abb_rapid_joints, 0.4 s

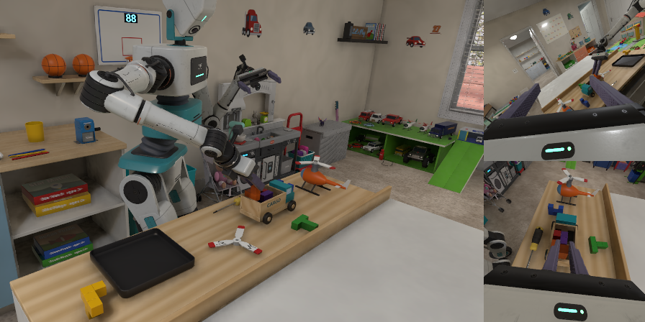R joints 53 90 -78 109 -50 35 -70, 434 -310 124, 40 62 -67, 84 -54 1, 22. L joints 6 21 32 137 -80 86 -47, 379 172 373, 48 -87 -11, -84 -42 -33, 128. Torso joints 366. Base. Camera 547 -1340 574, -15 93 -34, 98 18 6
T_ROB_R: MoveAbsJ [53.1,90.0,-78.5,109.4,-50.0,34.7,-69.6], vmax, fine, tool0;
T_ROB_R: g_MoveTo 21.9;
T_ROB_L: MoveAbsJ [5.8,21.4,32.3,137.4,-80.4,85.6,-46.7], vmax, fine, tool0;
T_ROB_L: g_MoveTo 128.0;
Set_torso [366.3];
Set_base [0.0,0.0,0.0];

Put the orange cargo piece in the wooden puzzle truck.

T_ROB_R: MoveAbsJ [51.4,88.5,-79.6,107.8,-48.4,32.8,-72.9], vmax, fine, tool0;
T_ROB_R: g_MoveTo 0.0;
